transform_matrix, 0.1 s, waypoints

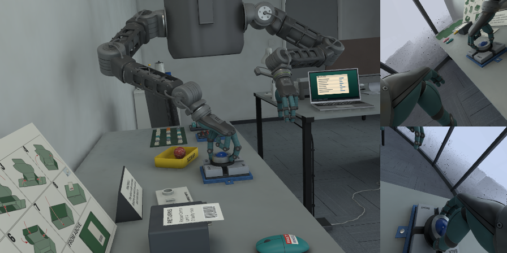R 574 -22 61, 0 0 -100, 47 88 0, 51, tips 13 4 125, 24 70 125, 6 71 125, -10 41 57. L 400 225 132, 1 0 -100, -100 -1 -1, 88, tips 15 5 124, 24 -98 125, 6 -99 125, -10 -40 66. Base. Camera 1637 -165 391, -98 4 -21, 6 100 -8
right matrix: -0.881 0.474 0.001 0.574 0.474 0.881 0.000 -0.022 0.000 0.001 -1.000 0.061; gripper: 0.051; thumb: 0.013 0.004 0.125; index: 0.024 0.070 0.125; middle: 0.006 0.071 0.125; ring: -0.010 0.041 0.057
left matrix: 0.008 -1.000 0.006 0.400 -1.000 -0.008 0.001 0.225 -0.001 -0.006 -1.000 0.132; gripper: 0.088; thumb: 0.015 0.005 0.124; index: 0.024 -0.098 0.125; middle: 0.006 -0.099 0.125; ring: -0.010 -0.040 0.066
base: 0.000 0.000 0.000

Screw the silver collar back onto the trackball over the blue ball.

right matrix: -0.797 0.604 -0.001 0.571 0.604 0.797 -0.002 -0.023 -0.001 -0.002 -1.000 0.058; gripper: 0.037; thumb: 0.016 0.033 0.122; index: 0.022 0.057 0.122; middle: 0.006 0.057 0.120; ring: -0.010 0.042 0.056
left matrix: 0.009 -1.000 0.005 0.400 -1.000 -0.009 0.002 0.224 -0.002 -0.005 -1.000 0.133; gripper: 0.089; index: 0.024 -0.099 0.125; middle: 0.006 -0.100 0.125
base: 0.000 0.000 0.001
